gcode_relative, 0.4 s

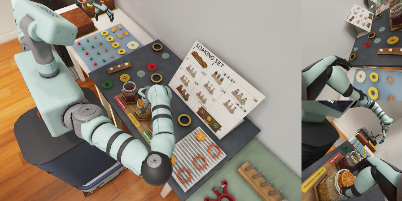R 345 -197 977, 0 4 -100, 4 100 4, 28, tips 11 11 105, 13 66 106, 5 37 57. L 458 366 1053, 0 -1 -100, -76 65 0, 75, tips 12 5 104, 18 -83 105, 3 -83 105. Base. Camera 76 -599 1745, 33 42 -84, 81 -59 2

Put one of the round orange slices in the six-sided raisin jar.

T1 G91 G1 X0.0 Y0.0 Z0.0 A0.0 B0.0 C0.0 S33.5
T1 M100 (thumb) 0.1 -3.5 0.0
T1 M100 (index) -0.1 4.8 -0.1
T2 G91 G1 X0.0 Y0.0 Z0.0 A0.0 B0.0 C0.0 S75.4
